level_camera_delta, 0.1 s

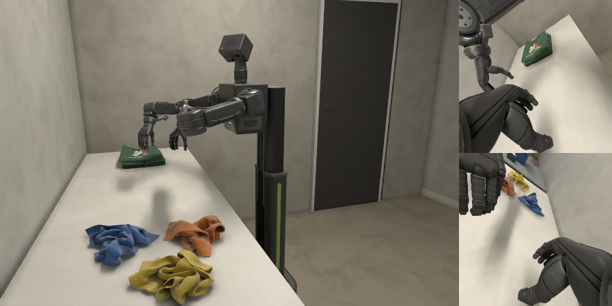R -422 354 1615, 2 100 9, -24 9 -97, 56, tips 13 5 104, 18 74 105, 3 74 105, -11 74 102, -23 76 92. L -250 353 1548, 6 100 -5, 75 -8 -66, 56, tips 12 -5 105, 18 -74 105, 3 -74 105, -11 -74 103, -22 -74 92. Base. Camera 1372, 0 24 97, 100 2 0

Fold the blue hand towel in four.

R500500499500500500501t500500500i500500500m500500500r500500500l500500500 L500500499500500500501t500500500i500500500m500500500r500500500l500498500 B491561500
